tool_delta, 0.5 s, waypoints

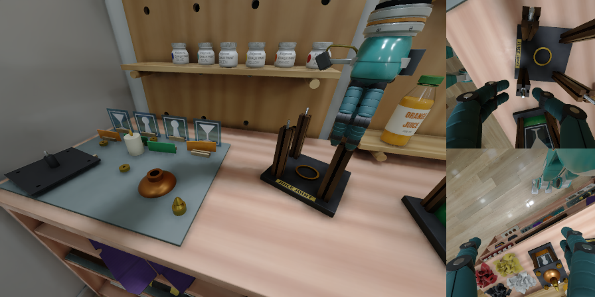R 345 -68 -206, 0 100 0, -71 0 71, 126, tips 0 -75 146, 12 74 147, -12 74 147. L 225 136 266, -1 100 -4, 66 4 75, 37, tips 0 27 146, 12 -26 147, -12 -27 147. Base. Head 45 32. Camera 318, 0 53 85, 100 0 0

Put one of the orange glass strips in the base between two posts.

R500501499 L597450480500500501483t500489498i500509499m500510499 B500500500 E499500
